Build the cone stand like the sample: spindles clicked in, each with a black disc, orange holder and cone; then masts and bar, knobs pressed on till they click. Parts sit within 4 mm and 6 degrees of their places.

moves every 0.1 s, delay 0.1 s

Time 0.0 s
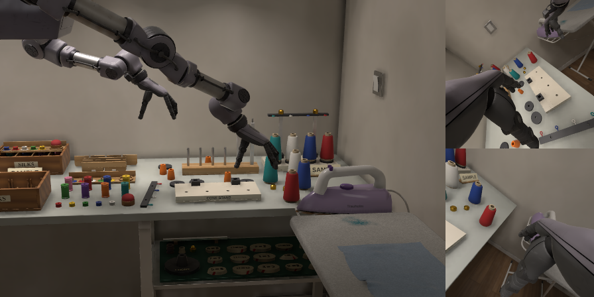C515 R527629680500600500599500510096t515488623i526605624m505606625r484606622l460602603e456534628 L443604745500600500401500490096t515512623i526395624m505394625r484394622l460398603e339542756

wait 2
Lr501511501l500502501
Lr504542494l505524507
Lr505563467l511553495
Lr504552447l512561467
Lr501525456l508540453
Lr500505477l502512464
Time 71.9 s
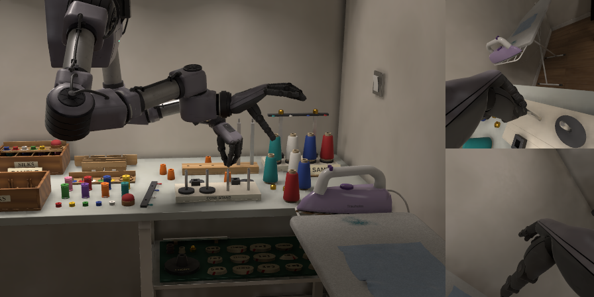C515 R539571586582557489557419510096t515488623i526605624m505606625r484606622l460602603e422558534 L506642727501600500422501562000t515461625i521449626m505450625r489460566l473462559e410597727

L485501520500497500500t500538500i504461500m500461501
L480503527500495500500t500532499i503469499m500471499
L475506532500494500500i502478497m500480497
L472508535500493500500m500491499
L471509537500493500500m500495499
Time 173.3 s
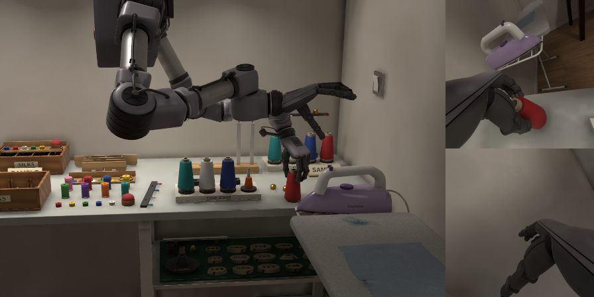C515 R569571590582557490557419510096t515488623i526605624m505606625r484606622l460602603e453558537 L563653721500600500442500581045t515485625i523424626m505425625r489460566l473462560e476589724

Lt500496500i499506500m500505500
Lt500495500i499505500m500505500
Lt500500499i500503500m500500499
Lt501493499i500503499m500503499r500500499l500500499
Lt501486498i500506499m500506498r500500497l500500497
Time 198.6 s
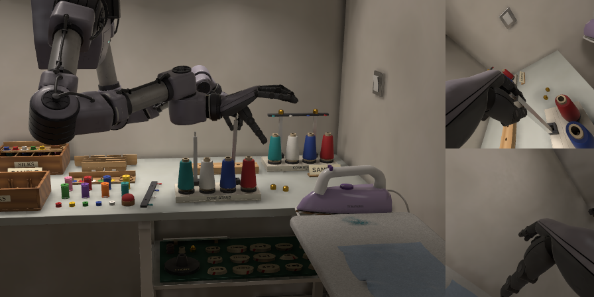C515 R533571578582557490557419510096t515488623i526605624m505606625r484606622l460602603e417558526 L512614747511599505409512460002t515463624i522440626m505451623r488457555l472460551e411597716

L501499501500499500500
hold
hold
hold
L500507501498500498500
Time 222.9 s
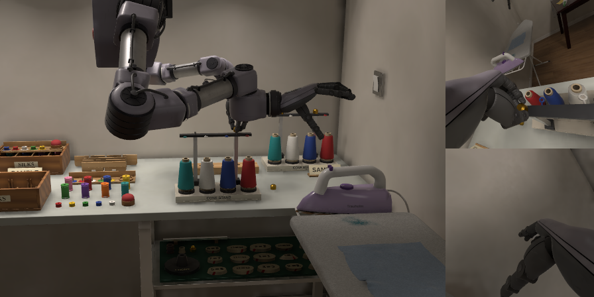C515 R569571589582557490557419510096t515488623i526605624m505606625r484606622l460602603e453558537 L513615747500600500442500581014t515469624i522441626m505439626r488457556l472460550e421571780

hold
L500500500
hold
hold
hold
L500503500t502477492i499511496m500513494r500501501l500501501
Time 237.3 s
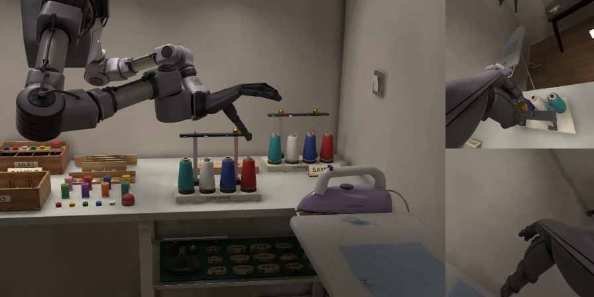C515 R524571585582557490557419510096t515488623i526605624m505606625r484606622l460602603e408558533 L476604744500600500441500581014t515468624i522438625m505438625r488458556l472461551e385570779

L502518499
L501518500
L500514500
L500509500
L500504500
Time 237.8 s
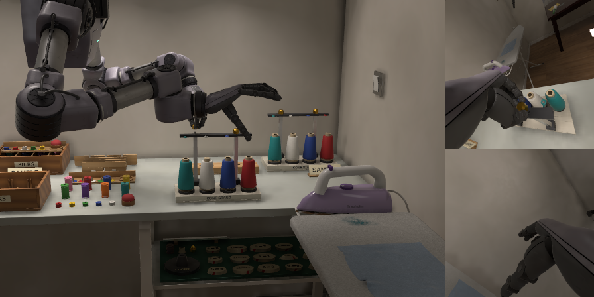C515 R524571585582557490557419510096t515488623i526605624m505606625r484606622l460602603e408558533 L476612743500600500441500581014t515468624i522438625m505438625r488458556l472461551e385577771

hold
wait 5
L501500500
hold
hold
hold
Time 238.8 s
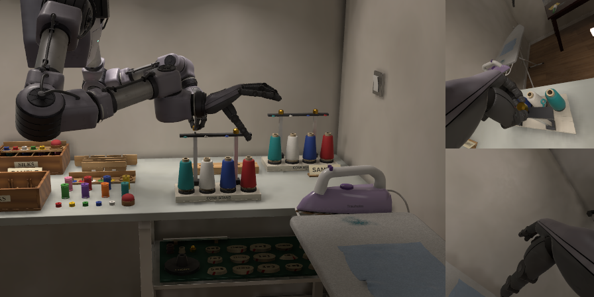C515 R524571585582557490557419510096t515488623i526605624m505606625r484606622l460602603e408558533 L477613743500600500441500581014t515468624i522438625m505438625r488458556l472461551e385578770

L500501502
L500503503
L499505502
L500505500
L500505500
L500505500
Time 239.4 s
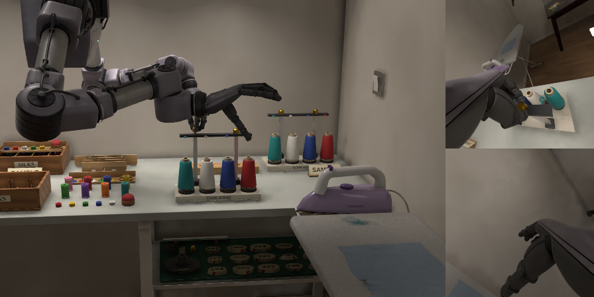C515 R524571585582557490557419510096t515488623i526605624m505606625r484606622l460602603e408558533 L476615744500600500441500581014t515468624i522438625m505438625r488458556l472461551e384578770

hold
L500501500
hold
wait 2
Lt501492498i500505499m500504499
L500499500t500499500i500501500m500501500
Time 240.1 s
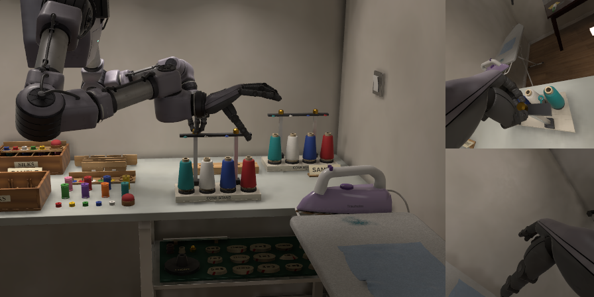C515 R524571585582557490557419510096t515488623i526605624m505606625r484606622l460602603e408558533 L476616744500600500441500581014t515468624i522438625m505438625r488458556l472461551e384579769

L500498500t500501500i500499500m500499500
L500498500
L500495500t500500499i500499500m500499500
L500491500t500501500i500499500m500499500
L500489500t500504500i501495500m500495500
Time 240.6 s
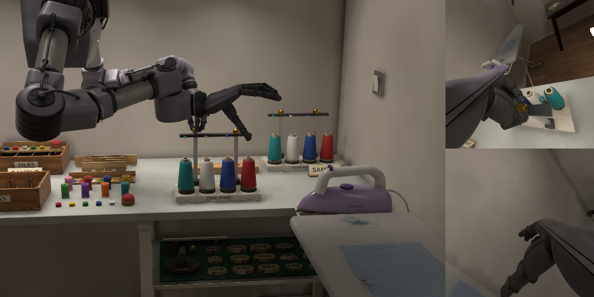C515 R524571585582557490557419510096t515488623i526605624m505606625r484606622l460602603e408558533 L476614744500600500441500581018t515470624i522437625m505436626r488458556l472461551e384578770

L499490500t500505500r500501505l500501504
L499494500
Lr500501505l500501505
Lr500501505l500501505
Lr500501505
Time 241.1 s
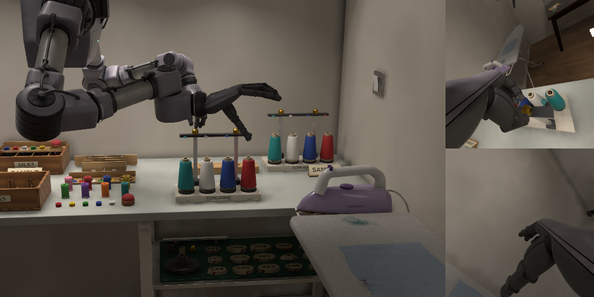C515 R524571585582557490557419510096t515488623i526605624m505606625r484606622l460602603e408558533 L476611744500600500441500581028t514475624i522432625m505432626r489459561l473462556e384575773

Lt501498501i500502500m500502500r500501504
Lt501496501i500505500m500506500l500500501
Lt500495500r500500501
Lt500494500i499505500m500506500
Lt500494500i499505500m500506500
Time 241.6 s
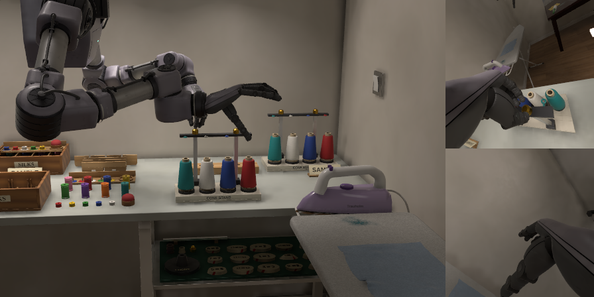C515 R524571585582557490557419510096t515488623i526605624m505606625r484606622l460602603e408558533 L476611744500600500441500581019t515471625i522436625m505437626r489460566l473462559e384575773

Lt500495500i499505500m500506500
Lt500495500i499506500m500506500
Lt500494500i499506500m500506500
Li499506500m500506500
Lt500494500i499506500
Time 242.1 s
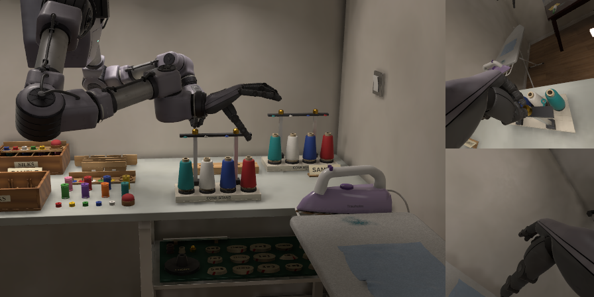C515 R524571585582557490557419510096t515488623i526605624m505606625r484606622l460602603e408558533 L476611744500600500441500581001t515462625i521445626m505447626r489460566l473462559e384575773

Lt500498499i500502499m500502499
Lt501484494i499509496m500508496r500500499l500500499
L500501500t503473488i499516493m500513493r500500497l500500498
Lt506461478i498520489m500518489l500500497
L500501500t504476490i499511495m500509495r500500497
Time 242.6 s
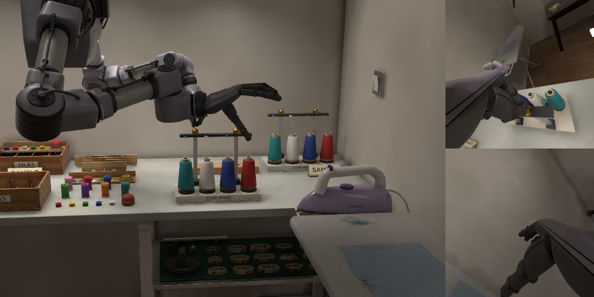C515 R524571585582557490557419510096t515488623i526605624m505606625r484606622l460602603e408558533 L476611744500600500441500581000t514457624i521451625m505453624r489460564l473462558e384576773

Lt502489496i500503498m500502499r500500497l500500498
L500501500t501492496i500504498m500501499r500500497l500500498
L500504500t500498498i500501499m500499500r500500497l500500498
L499508500t500499499m500499500r500499497l500500498
L498509500r500499498l500499498
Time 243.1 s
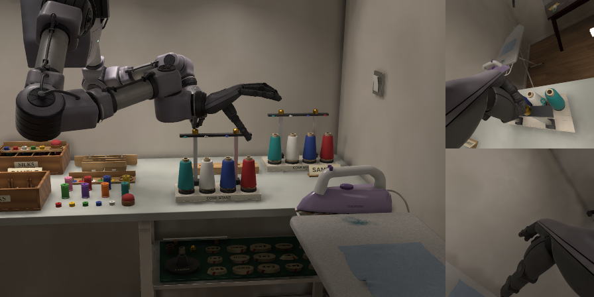C515 R524571585582557490557419510096t515488623i526605624m505606625r484606622l460602603e408558533 L476612744500600500441500581000t514457623i521448625m505451624r489460560l473462555e384576772

L497511501r500499500l500499499
L496514500l500499500
L495516500t501493498i500502500m500502500r500500502l500500501
L494516501r500500503l500500502
Lm500502500l500500503
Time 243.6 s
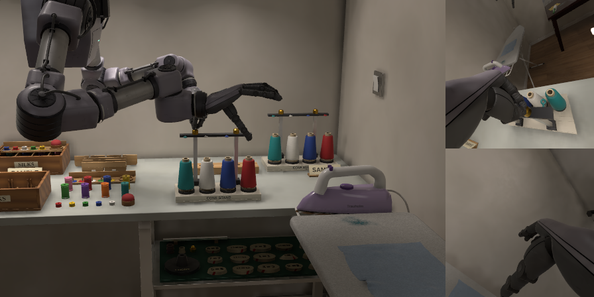C515 R524571585582556490557419510096t515488623i526605624m505606625r484606622l460602603e408558533 L476613743502600500441502581000t514460624i521451624m505452624r488459560l473461554e383577771

Lt501491498i500501500m500502500r500500502
hold
L495515501t502491498r500501501l500501501
L497508502t501500500i501492502m500493502r500501502
L499499502500500502500t501517501i502480503m500476503r500501503l500501502
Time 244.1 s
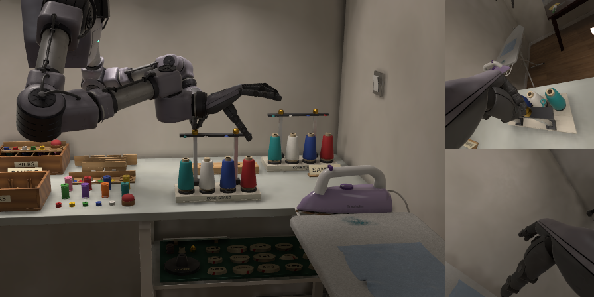C515 R524571585582557490557419510096t515488623i526605624m505606625r484606622l460602603e408559533 L476613744501600500441501581000t514460624i521451625m505452624r489460563l473462557e383577771

L500492502t501529500i503468501m500465501r500500503l500500502
L501485501t501529499i503469499m500470499l500500502
L500476500t500518499m500483498
L500470500
L500467500i500498500
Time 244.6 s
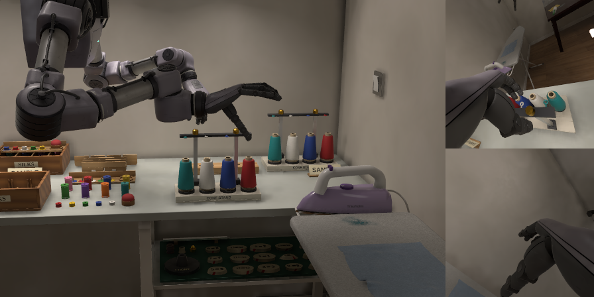C515 R524570585582557490557419510096t515488623i526605624m505606625r484606622l460602603e408558532 L476603744500600500441500581059t515490624i524416625m505416625r489460566l473462559e385569779

L500469500
L500480500
L500492500
L500500500
L500504500
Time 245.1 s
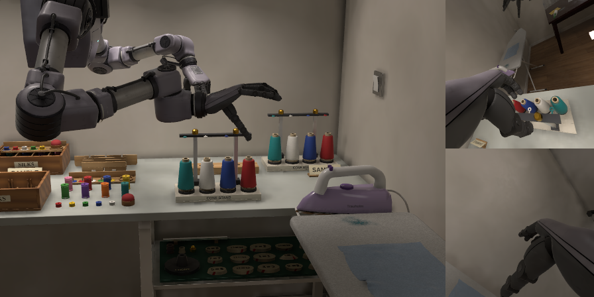C515 R524571585582557490557419510096t515488623i526605624m505606625r484606622l460602603e408558533 L476594744500600500442500581060t515491624i524416625m505415625r489460566l473462559e387560787

hold
hold
hold
hold
hold
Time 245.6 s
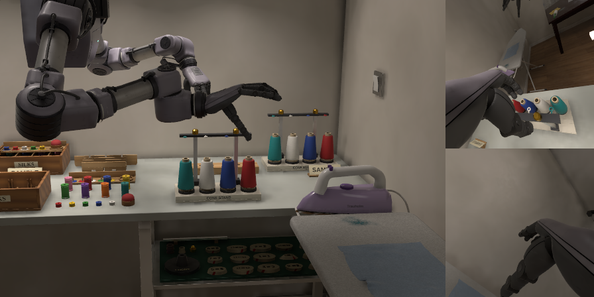C515 R524571585582557490557419510096t515488623i526605624m505606625r484606622l460602603e408558533 L476595744500600500441500581060t515491624i524416625m505415625r489460566l473462559e387561786

hold
hold
hold
hold
hold
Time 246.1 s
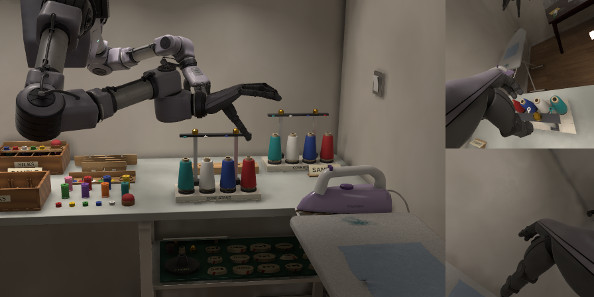C515 R524571585582557490557419510096t515488623i526605624m505606625r484606622l460602603e408558533 L476595744500600500442500581060t515491624i524416625m505415625r489460566l473462559e387561786

hold
hold
hold
hold
hold
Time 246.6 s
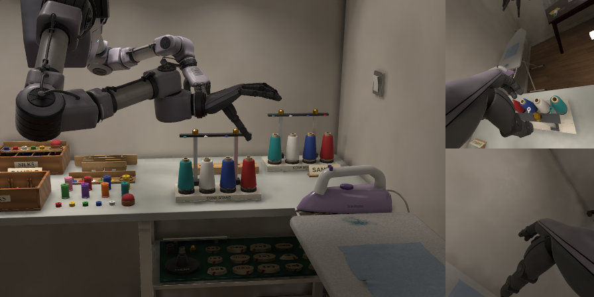C515 R524571585582557490557419510096t515488623i526605624m505606625r484606622l460602603e408558533 L476595744500600500442500581060t515491624i524416625m505415625r489460566l473462559e387561786

done
